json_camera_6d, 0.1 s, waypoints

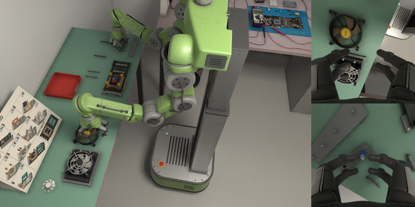R -242 -392 1833, -5 54 84, -75 54 -39, 22, tips 19 -19 131, 18 19 130, -18 19 130, -18 -19 130. L -299 144 1344, 0 58 82, 100 -5 3, 61, tips 18 38 141, 18 -38 140, -18 -39 140, -18 39 140. Base. Camera 1295, 0 -58 -82
{"right": {"position": [-0.242, -0.392, 1.833], "rotation": [0.663, 0.648, -0.374, -0.747, 0.541, -0.387], "gripper": 0.022, "thumb": [0.019, -0.019, 0.131], "index": [0.018, 0.019, 0.130], "middle": [-0.018, 0.019, 0.130], "ring": [-0.018, -0.019, 0.130]}, "left": {"position": [-0.299, 0.144, 1.344], "rotation": [-0.062, -0.815, 0.576, 0.998, -0.051, 0.034], "gripper": 0.061, "thumb": [0.018, 0.038, 0.141], "index": [0.018, -0.038, 0.140], "middle": [-0.018, -0.039, 0.140], "ring": [-0.018, 0.039, 0.140]}, "base": [0.000, 0.000, 0.000]}

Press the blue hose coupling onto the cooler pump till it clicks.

{"right": {"position": [-0.242, -0.390, 1.837], "rotation": [0.672, 0.641, -0.371, -0.739, 0.550, -0.389], "gripper": 0.022, "thumb": [0.019, -0.019, 0.130], "index": [0.018, 0.019, 0.130], "middle": [-0.018, 0.019, 0.130], "ring": [-0.018, -0.019, 0.130]}, "left": {"position": [-0.299, 0.144, 1.344], "rotation": [-0.052, -0.816, 0.576, 0.999, -0.044, 0.028], "gripper": 0.061, "thumb": [0.018, 0.039, 0.140], "index": [0.018, -0.038, 0.140], "middle": [-0.018, -0.039, 0.140], "ring": [-0.018, 0.039, 0.140]}, "base": [0.000, 0.000, 0.000]}
